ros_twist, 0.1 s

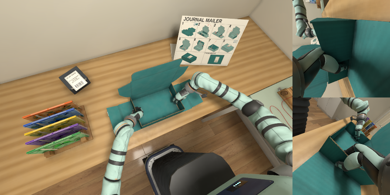R 488 -122 23, -11 1 -99, 4 100 1, 0, tips 14 33 104, 19 43 104, 5 43 105. L 544 141 21, 70 -3 -71, 5 100 1, 0, tips 13 -32 104, 18 -42 105, 3 -42 105. Base. Camera 345 229 774, 30 -22 -93, -41 -91 9

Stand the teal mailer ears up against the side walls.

right_twist: {linear: {x: 0.000, y: 0.000, z: 0.000}, angular: {x: 0.00, y: 0.00, z: 0.00}}
right_gripper: {position: 0.000}
right_thumb: {thumb_x: 0.000, thumb_y: -0.022, thumb_z: 0.001}
right_index: {index_x: -0.003, index_y: 0.021, index_z: 0.000}
right_middle: {middle_x: 0.001, middle_y: 0.021, middle_z: 0.000}
left_twist: {linear: {x: 0.000, y: 0.000, z: 0.000}, angular: {x: 0.00, y: 0.00, z: 0.00}}
left_gripper: {position: 0.000}
left_thumb: {thumb_x: 0.000, thumb_y: 0.000, thumb_z: 0.000}
left_index: {index_x: 0.000, index_y: 0.000, index_z: 0.000}
left_middle: {middle_x: 0.000, middle_y: 0.000, middle_z: 0.000}
cmd_vel: {linear: {x: 0.000, y: 0.000}, angular: {z: 0.00}}
